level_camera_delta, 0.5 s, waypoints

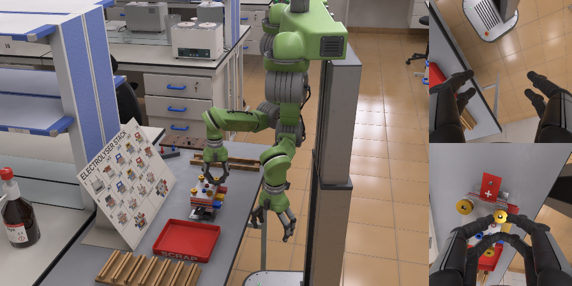R -26 956 1465, 0 100 -7, 100 0 2, 18, tips 17 -16 147, 18 17 147, -18 6 143, -18 -5 143. L 155 946 1161, 0 100 0, 79 0 -62, 93, tips 18 54 147, 18 -54 147, -18 -55 146, -18 55 147. Base. Camera 1076, -2 48 88, 100 4 0

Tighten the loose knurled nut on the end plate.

R496500501500518500484t502519492i499473488m500486493r500515492 L500500500500500500501t500500500i500499500m500499500r500501500 B500500500
